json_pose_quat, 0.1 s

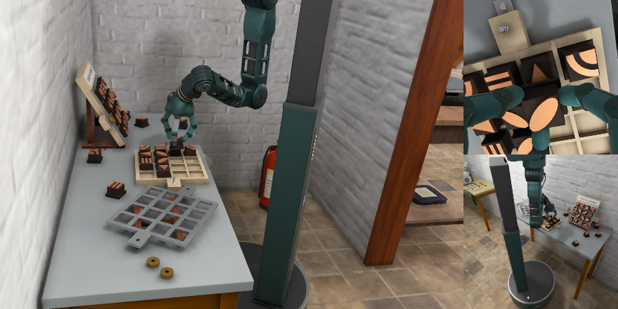R 262 185 89, 9 -3 -100, -96 26 -9, 38, tips 0 -28 152, 23 14 151, -24 14 151. Base. Camera -288 1398 637, 25 -88 -41, -94 -32 9
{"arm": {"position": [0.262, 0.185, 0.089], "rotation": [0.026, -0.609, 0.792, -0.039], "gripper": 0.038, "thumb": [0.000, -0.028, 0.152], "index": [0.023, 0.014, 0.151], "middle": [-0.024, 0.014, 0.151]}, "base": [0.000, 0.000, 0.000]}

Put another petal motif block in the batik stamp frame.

{"arm": {"position": [0.251, 0.207, 0.076], "rotation": [0.028, -0.617, 0.786, -0.034], "gripper": 0.023, "thumb": [0.000, -0.020, 0.149], "index": [0.015, 0.009, 0.148], "middle": [-0.016, 0.009, 0.148]}}
